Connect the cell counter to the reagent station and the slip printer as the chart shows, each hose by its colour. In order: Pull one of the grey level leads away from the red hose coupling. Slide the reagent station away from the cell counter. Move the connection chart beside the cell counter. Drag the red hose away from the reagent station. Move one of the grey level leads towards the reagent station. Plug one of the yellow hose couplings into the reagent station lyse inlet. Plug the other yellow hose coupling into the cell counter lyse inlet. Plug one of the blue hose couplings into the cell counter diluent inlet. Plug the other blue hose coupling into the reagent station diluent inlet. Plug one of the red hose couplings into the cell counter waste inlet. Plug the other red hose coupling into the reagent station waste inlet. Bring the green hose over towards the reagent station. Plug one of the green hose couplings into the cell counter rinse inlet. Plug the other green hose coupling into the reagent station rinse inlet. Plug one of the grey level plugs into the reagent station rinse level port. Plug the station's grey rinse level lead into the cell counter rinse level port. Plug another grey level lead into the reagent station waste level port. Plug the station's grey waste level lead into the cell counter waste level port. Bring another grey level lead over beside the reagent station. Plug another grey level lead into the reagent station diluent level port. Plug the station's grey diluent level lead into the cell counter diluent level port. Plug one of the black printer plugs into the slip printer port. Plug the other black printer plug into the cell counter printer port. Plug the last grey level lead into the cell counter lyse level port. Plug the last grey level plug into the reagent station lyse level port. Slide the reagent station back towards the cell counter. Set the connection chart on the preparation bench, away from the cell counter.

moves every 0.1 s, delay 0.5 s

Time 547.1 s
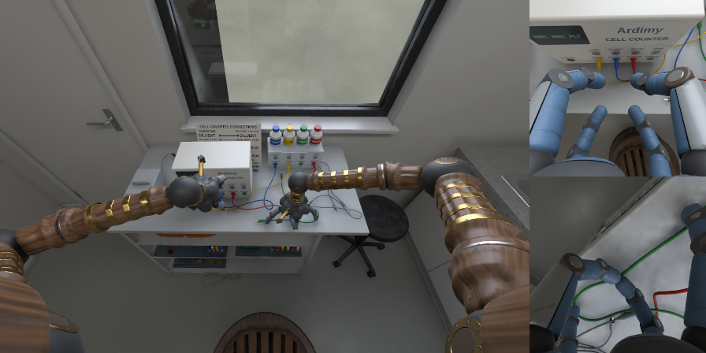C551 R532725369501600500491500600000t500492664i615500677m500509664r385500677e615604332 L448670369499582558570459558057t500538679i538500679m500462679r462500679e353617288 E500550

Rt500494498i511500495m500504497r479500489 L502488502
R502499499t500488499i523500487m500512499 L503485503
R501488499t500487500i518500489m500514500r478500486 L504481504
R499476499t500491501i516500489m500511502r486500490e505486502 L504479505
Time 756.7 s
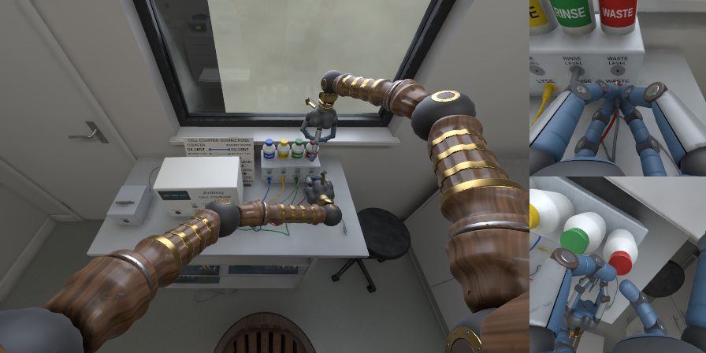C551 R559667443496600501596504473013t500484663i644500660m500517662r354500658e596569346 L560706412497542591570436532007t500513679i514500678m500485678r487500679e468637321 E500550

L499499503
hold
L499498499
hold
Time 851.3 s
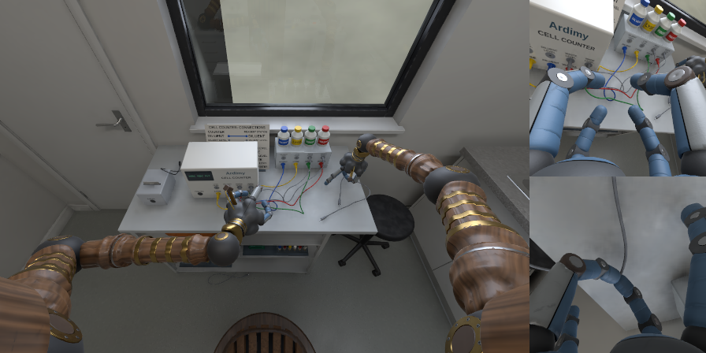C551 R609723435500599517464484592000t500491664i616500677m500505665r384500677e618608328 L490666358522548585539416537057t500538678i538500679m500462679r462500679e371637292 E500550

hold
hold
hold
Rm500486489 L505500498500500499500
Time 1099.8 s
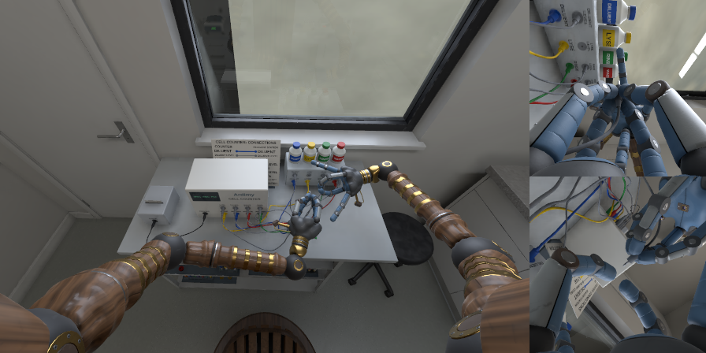C551 R559683386407534489468406488013t500484663i645500658m500517663r354500658e637630293 L548684373530496595431430519007t500515679i513500680m500488679r486500679e427656307 E500550

R497487518509494488500e498474524 L503501514499499518500
R496488519509494488500 L503502513499499517500
R496489519509494487500 L503502513499499517500
R496490518508494486500 L503503513498500518500t500491495i486501492m499515491r509499495
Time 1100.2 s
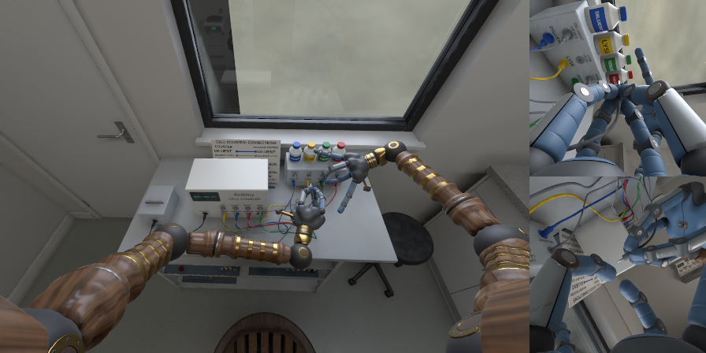C551 R562673392416553489451417472013t500484663i645500658m500517663r354500658e642618298 L550681380526505596451415518007t500515679i513500679m500488679r486500679e430651313 E500550

R495492518508494487500 L503504513498500518500t500490494i485501491m499516490r510499494
R495493518508493487500e487474527 L503504513498500517500t500489494i484501491m499517490r511498494
R495493519507493487500 L503505512498500517500m500517490
R495493519507493486500 L503505511498501518500
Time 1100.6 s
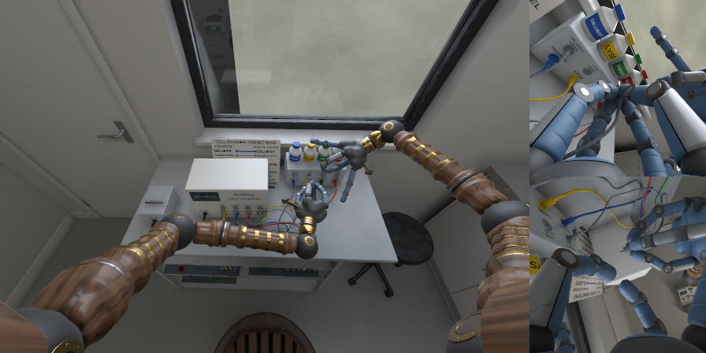C551 R561669400428569490441432457013t500484663i645500658m500517663r354500658e641606308 L551683387522513597475405518007t500515679i513500679m500488679r486500678e435646318 E500550

R494493519506492486500 L503507511497501518500
R494493520506492487500 L502508511497501517500i484500491m500516491r514499492
R494494521506492487500e475477526 L502510510497501517500
R494494521505492486500 L502511509497502518500
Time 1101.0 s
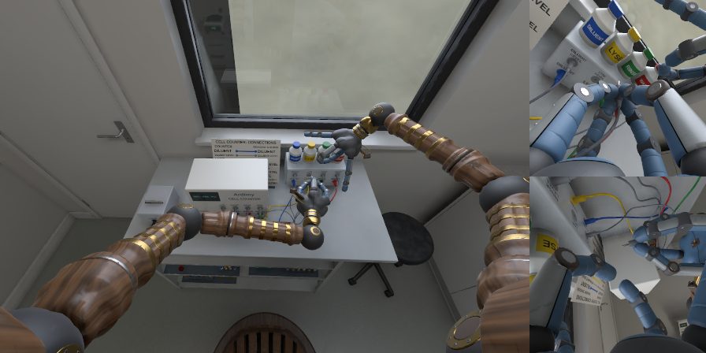C551 R561666409444583493434450443013t500484663i645500658m500517663r354500658e636595318 L553685393517521596502402521007t500515679i513500679m500489679r486501678e441641323 E500550

R494494522505491486500 L502513506496502518500
R493495523504491486500 L501514506496502517500
R493495525504491486500 L501516506496502517500
R493499526504491486500 L500518507496502517500
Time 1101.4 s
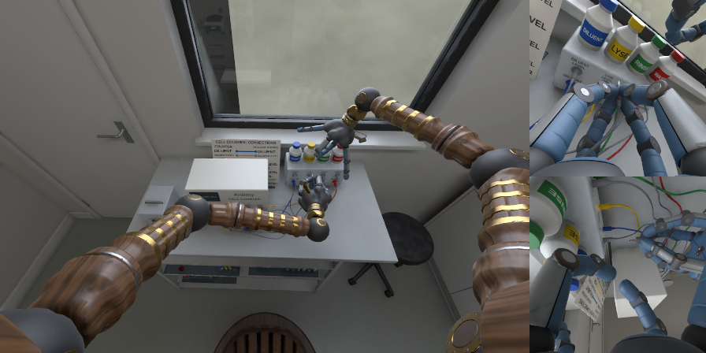C551 R559665418462592495434469431013t500484663i645500658m500517663r354500658e628585328 L554690398512528595528407524007t500515679i513500679m500488679r486501678e448636327 E500550

R493507525503492486500 L501519508496503517500
R494513519502494490500e457501519 L501519510497503513500
R497517508501497495500 L499518511498501507500
R500514501 L499513508
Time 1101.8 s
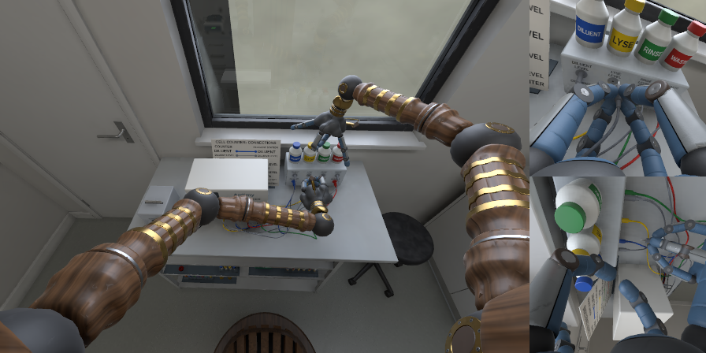C551 R557663429482598497440487421013t500484663i645500658m500517663r354500658e613578338 L555696402506536593553420528007t500515679i513500679m500488679r486501678e455632329 E500550

R500507498 L500505502
Lt500491495i486500492m500514492r512499493
Lt500493496i488500493m500512493r510499494
hold
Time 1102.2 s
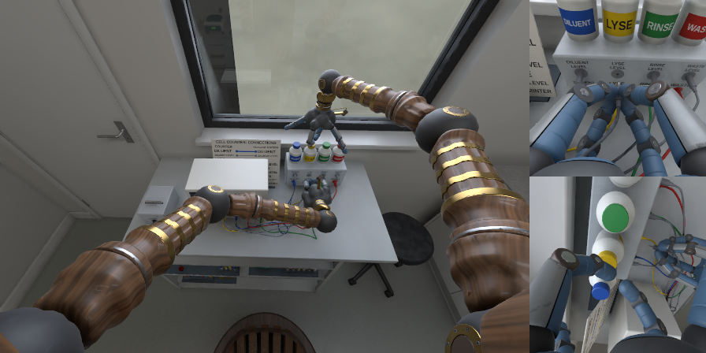C551 R556666439499600499448498415013t500484663i645500658m500517663r354500658e599577345 L556705406500541591570434529007t500515679i513500679m500488679r486501678e464631328 E500550

hold
L499500502503500500500
L499500504506499500500
L499500504507499500500
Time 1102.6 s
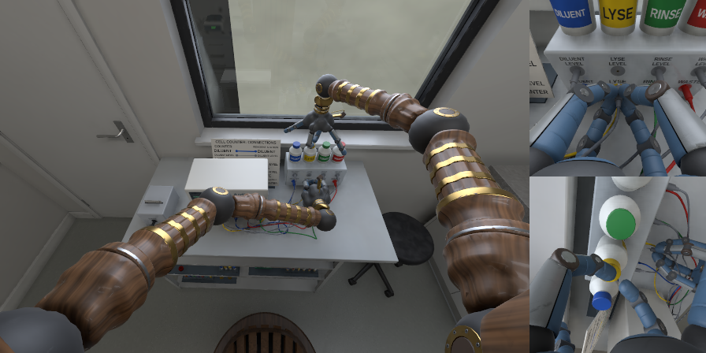C551 R556670439499600499448499415013t500484663i645500658m500517663r354500658e598578345 L556708408500541591570435530007t500515679i513500679m500488679r486501678e464631327 E500550

L500499504507499500500
L499499505
L498499505
L498498504
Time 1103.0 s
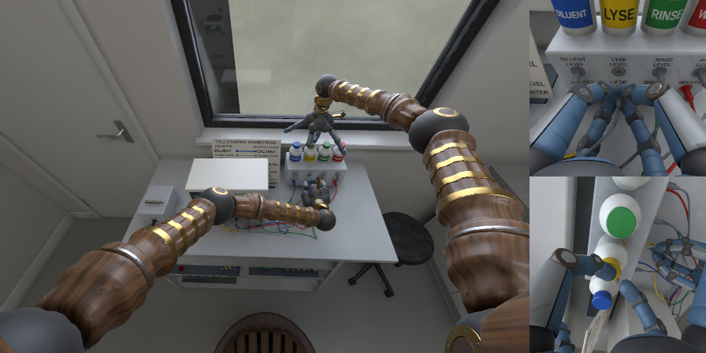C551 R556670439499600499448499415013t500484663i645500658m500517663r354500658e599578345 L556708409500539592570434528007t500515679i513500679m500488679r486501678e466632327 E500550

L499498501
hold
hold
hold
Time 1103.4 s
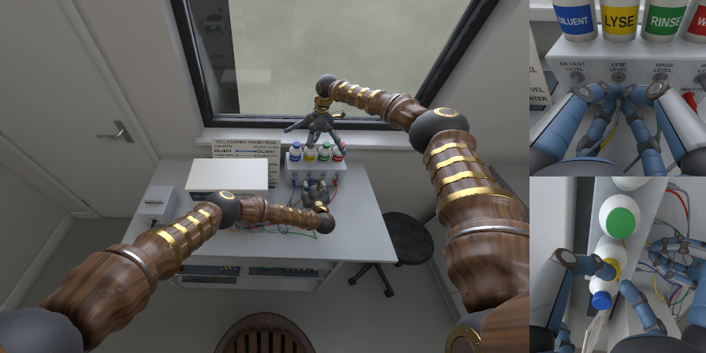C551 R556670439499600499448499415013t500484663i645500658m500517663r354500658e599578345 L555708412498532595570433524007t500515679i513500679m500488679r486501678e469632325 E500550

L499499501
L499498503
L499498503
L499499503
hold
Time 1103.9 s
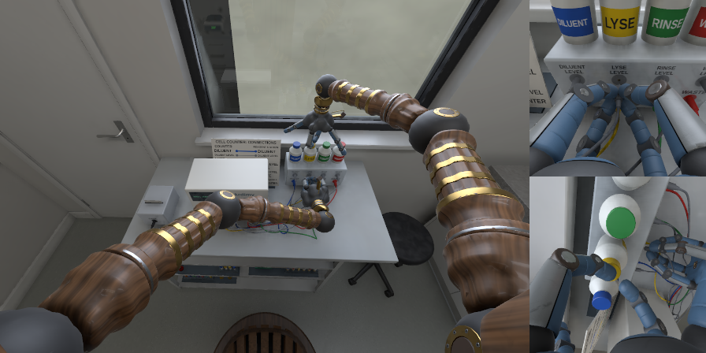C551 R556670439499600499448499415013t500484663i645500658m500517663r354500658e599578345 L556708412498532595570433524007t500515679i513500679m500488679r486501678e469632325 E500550

R499499498
Lt500492496i487500493m500513493r512499494
Li488500494m500512494r510499495
Rt500503500m500497500 Lt500491495i486500492m500514492r512499493
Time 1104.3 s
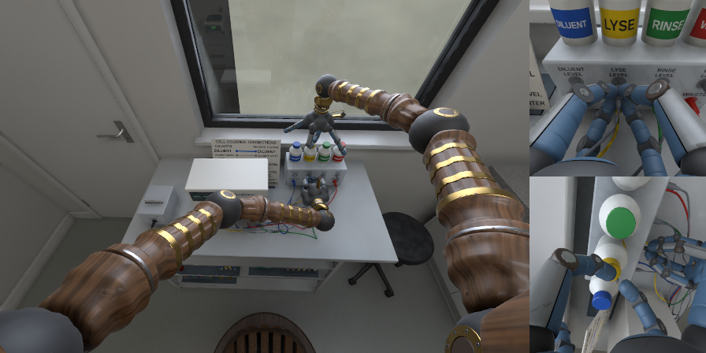C551 R556670439499600499448499415013t500484663i645500658m500517663r354500658e599578345 L556708414498532595570433524007t500515679i513500679m500488679r486501678e470632325 E500550

R499504499501500499500t500505497i499500501m500493496r501500501 L498498502t500490495i485500491m500516491r514499492
R499509499t500502500i501500500m500498500r500500499 L498498503i484500490m500517490
R498510499 L499499504
R499507499t500499501 L499499503t500490494
R499509498r495500496 L499499503
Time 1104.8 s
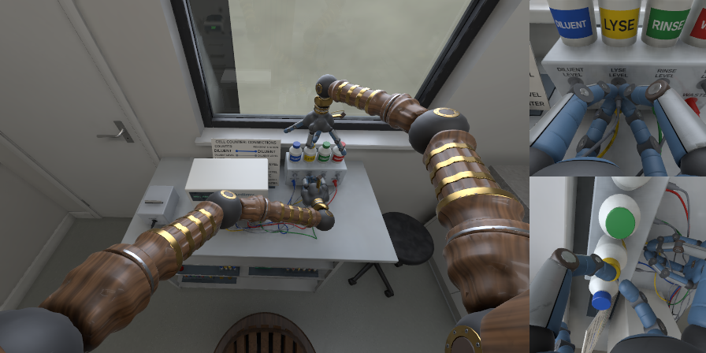C551 R556670439499600499448499415012t500484663i645500658m500516663r354500658e599578345 L556708414498532595570433524007t500515679i513500679m500488679r486501678e470632325 E500550

R499512498t500497503r495500496
R499515498t500497503m500502502
R498517498t500502500i499500501m500495498r500500499
Rt500506497i496500504m500488492r505500504
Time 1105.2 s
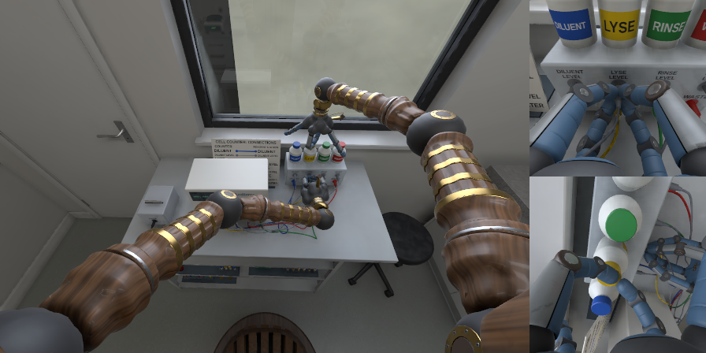C551 R556672440500600500448500415004t500488661i645500658m500512661r359500662e598580346 L556708416498532595570433524007t500515679i513499679m500488679r486501678e470632326 E500550

Rt500511494i492500506m500481486r508500506
Rt500509495i491500507m500482487r508500506
R500513499i492500506r508500506
Ri492500506r508500506 Lt500488493i481501488m500520488r518500490
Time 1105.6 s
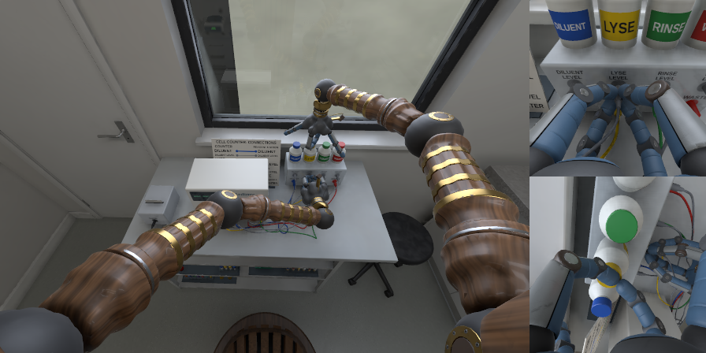C551 R557673441500600501448501415002t500489658i645500659m500511658r355500658e598581346 L556708416498532595570433524007t500514678i513499679m500488679r486500678e471632326 E500550

Ri492500505r508500505 L498499503t500481488i471501480m500530479r528500481
Ri492500505r508500505 L498499505t500477485i466501475m500534474r532500477
Ri493500504r508500505 L498500507m500535474
Ri492500504r508500505 L498500509
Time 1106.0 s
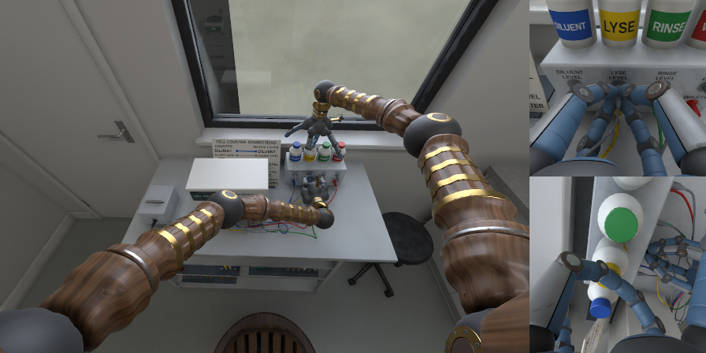C551 R556674441500600501448501415000t500494654i636500666m500508654r364500665e597582347 L556708417498532595570433524007t500514678i513499679m500488679r486500678e471632327 E500550

Rr509500505 L498499510
Ri494500503 L498499510
Ri494500503r505500502 Le506495501
Rr504500501
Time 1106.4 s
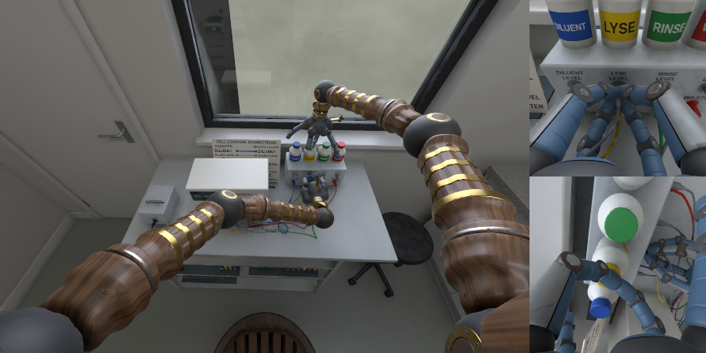C551 R556674441500600501448501415000t500494654i626500672m500508654r373500671e597582347 L556708418498532595570433524005t500514678i512499679m500489679r487501678e471632327 E500550

Rr503500501
hold
L498499505
L498499502
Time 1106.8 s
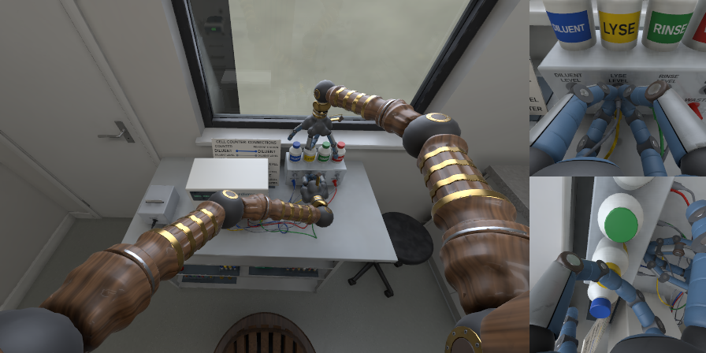C550 R556674441500600501448501415000t500494654i619500676m500508655r382500676e597582347 L556708419499532595570433524005t500513678i512498678m500489679r487500678e472631327 E500550

L498499499
L499499496
Rt500508497
L499500497500500500500
hold
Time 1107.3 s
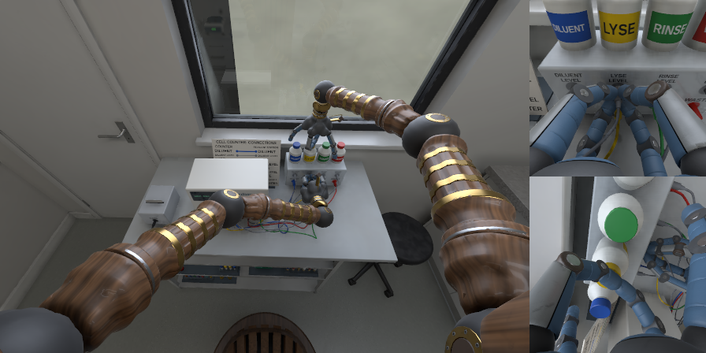C551 R556675441500600501448500415000t500494654i616500677m500508654r385500677e597582347 L556708419499532595570433524005t500514678i512499678m500489679r487500678e472631327 E500550

hold
R500502499 L499499497500500500500t500482488i472501479m500529479r527499481
R500492499 Lt500499495i493501491m500507491r507499492
R499481498m500483487e500489501 Lt500519500i518501499m500481499r483499500
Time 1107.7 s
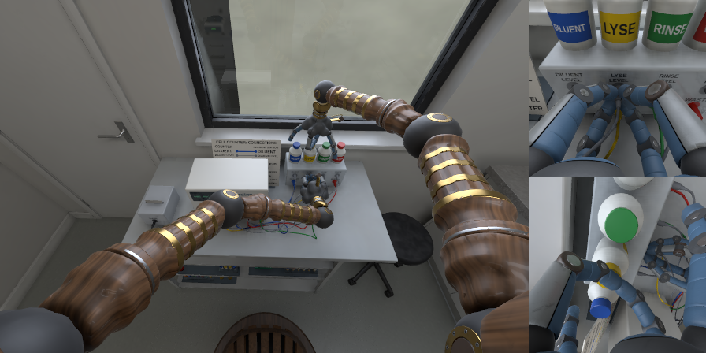C551 R556675440500600501448500415000t500494654i616500677m500508655r385500677e597582346 L556708418498531595570433523005t500514678i512499679m500489679r487501678e471631327 E500550

R498471496500502500500t500493506i530500481m500507506r470500481e501484502 Lt500525502i527501501m500471501r474499502
R498470493500507500500e502486500 Lt500525503i530501503m500468503r471499503
R498480493500509500500r478500486 Lt500512501i518500502m500481502r482500502
Rr490500492 Lt500503500i506500501m500494501r494500501
R499500499t500499501
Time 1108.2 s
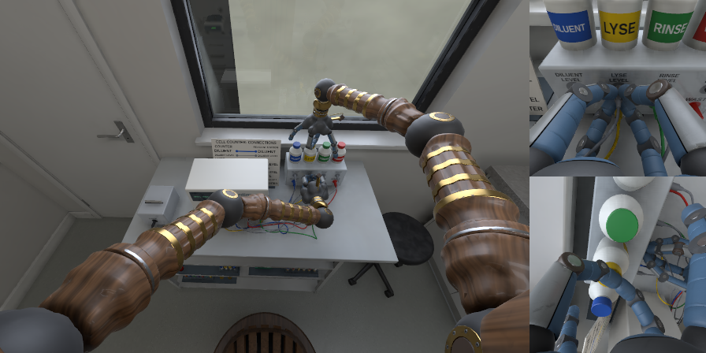C551 R556671439500600500448500415000t500494657i616500677m500507657r385500677e599579344 L555708416498532595570433523011t500518676i514500676m500487676r485501675e471631325 E500550

hold
Ri501500499r499500499 Lm500501500r501500500
L499499498
L499498498
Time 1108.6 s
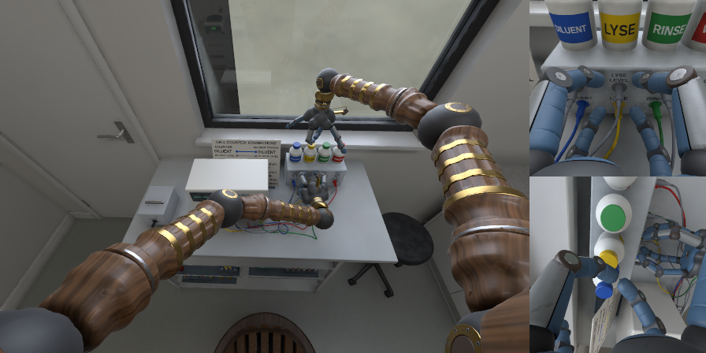C551 R556663438500600501440500420007t500487662i645500659m500513663r356500660e602575345 L556708416498531595570433523062t500541679i541500679m500459679r459500679e471631326 E500550

R499493496500505500500 L499497491
R498487494500512500500 L499495480
R497483493500516500500 L501493469
R497482492500517500500 L502490462
